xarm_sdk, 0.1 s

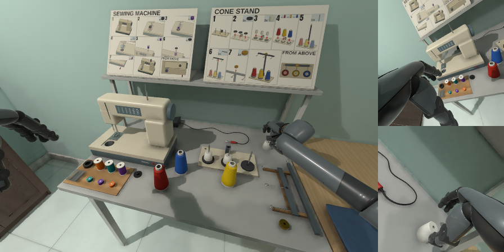R 694 -438 71, 31 -15 -94, 94 -9 32, 63, tips 17 7 124, 27 86 125, 6 86 125, -13 41 66. L 359 299 319, 6 -4 -100, -100 -7 -5, 96, tips 17 13 122, 29 -106 123, 6 -107 125, -18 -107 121. Base. Head -3 34. Camera 138 -5 528, 83 -4 -56, -5 -100 0
right.set_servo_cartesian([694.5, -438.4, 70.7, 161.1, 6.5, 82.2])
right.set_gripper_position(554)
right.move_thumb(16.5, 7.0, 123.6)
right.move_index(27.1, 85.9, 124.9)
right.move_middle(5.6, 86.1, 124.6)
right.move_ring(-13.1, 40.6, 66.4)
left.set_servo_cartesian([359.1, 299.0, 318.9, -177.0, -2.7, -85.9])
left.set_gripper_position(850)
left.move_thumb(16.8, 12.7, 122.0)
left.move_index(29.1, -106.0, 123.5)
left.move_middle(5.6, -106.9, 124.6)
left.move_ring(-18.0, -107.0, 121.0)
base.move(0.0, 0.0, 0.0)
head.move(-3.1, 34.0)

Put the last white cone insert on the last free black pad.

right.set_servo_cartesian([692.6, -441.2, 53.1, 168.1, 6.6, 82.0])
right.set_gripper_position(556)
right.move_thumb(16.7, 7.1, 123.7)
right.move_index(26.9, 86.1, 124.9)
right.move_middle(5.6, 86.3, 124.7)
right.move_ring(-13.3, 40.6, 66.5)
left.set_servo_cartesian([359.3, 299.3, 318.6, -177.0, -2.7, -85.9])
base.move(0.1, 0.0, 0.0)
